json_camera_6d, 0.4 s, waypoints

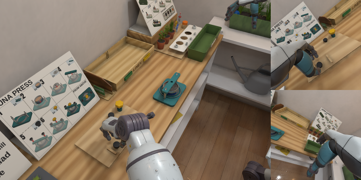R 553 -361 1124, 0 71 70, -76 -46 47, 119, tips 21 -14 152, 30 130 154, 6 130 155. L -81 211 906, 0 71 70, 76 46 -47, 44, tips 21 -25 153, 34 -90 154, 9 -90 154. Camera 1756, 0 -71 -70
{"right": {"position": [0.553, -0.361, 1.124], "rotation": [-0.655, 0.528, -0.540, -0.755, -0.460, 0.466], "gripper": 0.119, "thumb": [0.021, -0.014, 0.152], "index": [0.030, 0.130, 0.154], "middle": [0.006, 0.130, 0.155]}, "left": {"position": [-0.081, 0.211, 0.906], "rotation": [0.655, -0.529, 0.540, 0.756, 0.457, -0.469], "gripper": 0.044, "thumb": [0.021, -0.025, 0.153], "index": [0.034, -0.090, 0.154], "middle": [0.009, -0.090, 0.154]}}

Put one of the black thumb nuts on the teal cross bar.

{"right": {"position": [0.553, -0.360, 1.124], "rotation": [-0.655, 0.529, -0.540, -0.755, -0.460, 0.466], "gripper": 0.119, "thumb": [0.021, -0.013, 0.152], "index": [0.030, 0.130, 0.154], "middle": [0.006, 0.130, 0.155]}, "left": {"position": [-0.080, 0.226, 0.920], "rotation": [0.654, -0.529, 0.541, 0.757, 0.456, -0.468], "gripper": 0.023, "thumb": [0.021, -0.038, 0.153], "index": [0.034, -0.079, 0.154], "middle": [0.009, -0.079, 0.154]}}
